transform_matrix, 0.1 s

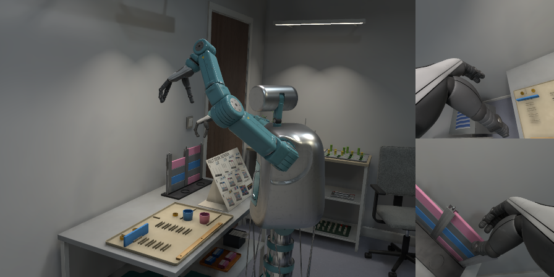R 443 -652 334, 4 4 -100, 95 -30 3, 30, tips 15 25 124, 22 69 125, 4 69 125. L 478 184 624, 0 0 -100, -100 0 0, 96, tips 15 12 123, 21 -106 124, 4 -106 125. Base. Camera 264 1648 750, 6 -98 -18, -100 -7 4
right matrix: 0.295 0.955 0.043 0.443 0.954 -0.297 0.044 -0.652 0.055 0.028 -0.998 0.334; gripper: 0.030; thumb: 0.015 0.025 0.124; index: 0.022 0.069 0.125; middle: 0.004 0.069 0.125
left matrix: 0.001 -1.000 -0.003 0.478 -1.000 -0.001 0.000 0.184 0.000 0.003 -1.000 0.624; gripper: 0.096; thumb: 0.015 0.012 0.123; index: 0.021 -0.106 0.124; middle: 0.004 -0.106 0.125
base: 0.000 0.000 0.000

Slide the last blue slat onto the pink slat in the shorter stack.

right matrix: 0.295 0.954 0.043 0.443 0.954 -0.297 0.044 -0.653 0.055 0.028 -0.998 0.334; index: 0.022 0.070 0.125; middle: 0.005 0.069 0.125
base: 0.001 0.002 0.004
